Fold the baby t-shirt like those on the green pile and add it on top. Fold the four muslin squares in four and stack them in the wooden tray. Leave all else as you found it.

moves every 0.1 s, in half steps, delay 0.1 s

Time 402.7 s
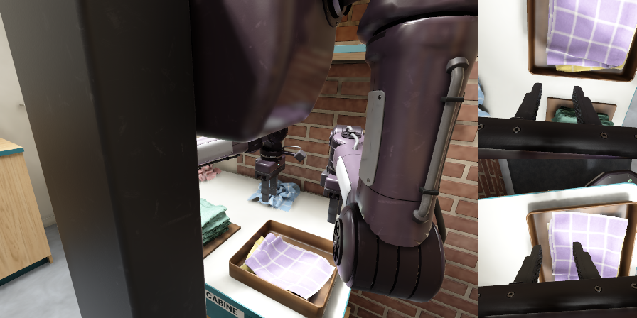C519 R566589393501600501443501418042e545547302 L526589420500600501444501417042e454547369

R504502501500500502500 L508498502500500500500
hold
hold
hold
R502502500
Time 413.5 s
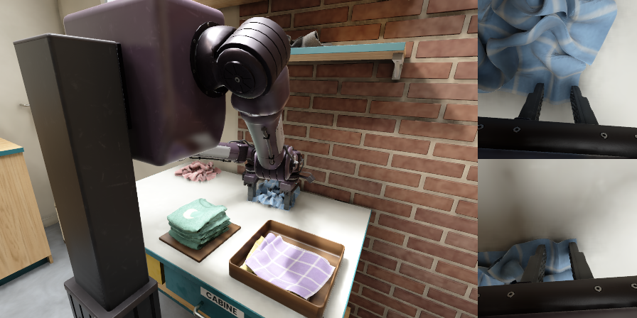C519 R555632479500600500449500414030e527553396 L518632499500600500463500407036e451555445

L501510496500500500504
hold
hold
R499508496500500500494 L499510498500500500495
hold
L499510496500500502494
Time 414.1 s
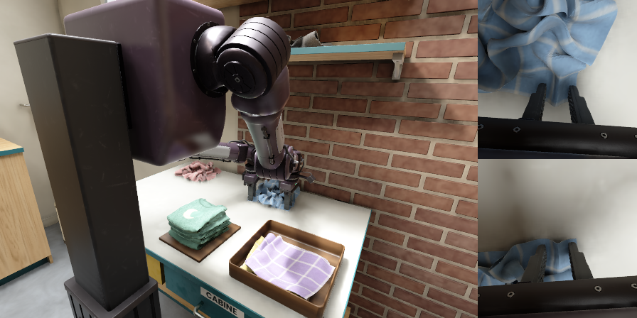C519 R555632479500600500449500414030e527553396 L518632499501600500464500407030e450555444

hold
L501512496
hold
R499508496500500500494 L501512496500500500494
hold
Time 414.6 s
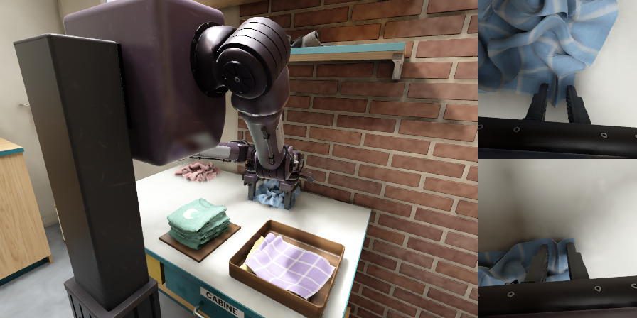C519 R555632479500600500449500414018e527553396 L518632499500600500464500407018e451555445

L499510498
R499510496
R499510496500500502494 L499512496500500500494
hold
R497508493
hold
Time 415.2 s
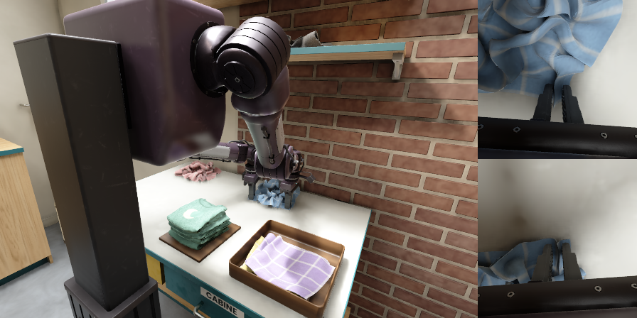C519 R555632479500600500449500414012e527553396 L518632499501600500464500407013e450555444

R499508496500500500494 L499510496500500502494
R499508496500500500494 L499510498500500502494
R499510496500500500495 L500510498500500500495
hold
L499512496
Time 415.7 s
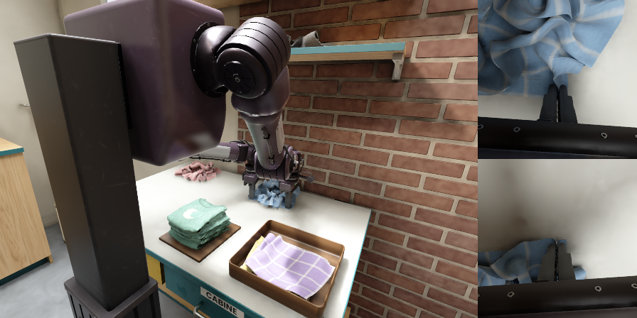C519 R555632479500600500449501414002e527553396 L518632499500600500464500407002e451555445

R499508494
hold
L499510496
hold
R499510496
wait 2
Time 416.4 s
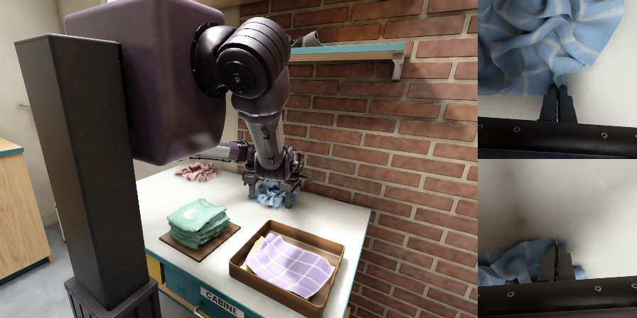C519 R555632479500600500449501414002e527553396 L518632499500600500464500407002e450555444

R499492494502500499500 L499492498502504500500
R500470492505500497500 L496472499506510499500
R498444489509498496500 L494446501511514496500
R498430483512498494500 L490430498512516493500
R497428479514500493500 L487426495514516493500
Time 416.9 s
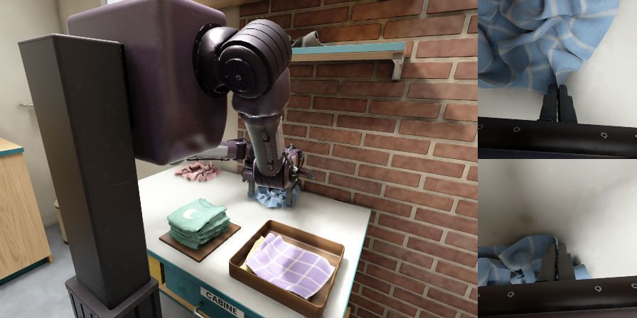C519 R556626479503600504450505414002e525558390 L517626500502600505458505409002e446559442

R497430479514502493500 L486430497513514495500
R498436475514502493500 L484436496514510493500
R496438472514504491500 L481438495514506491500
R494438466514506491500 L473438492514506491500
R491438459514506491500 L470438487514506491500
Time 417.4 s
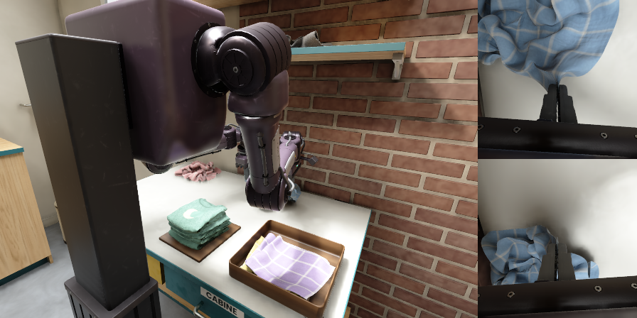C519 R555606472511598517449521416002e521565376 L512606499511598517449520416002e435564437

R490440457514504491500 L469440485516504491500
R491442457516504491500 L469440483516504491500
R495442460517504490500 L469440483517504490500
R495440460517502490500 L469440485517502490500
R495440460517500490500 L469438485517502488500
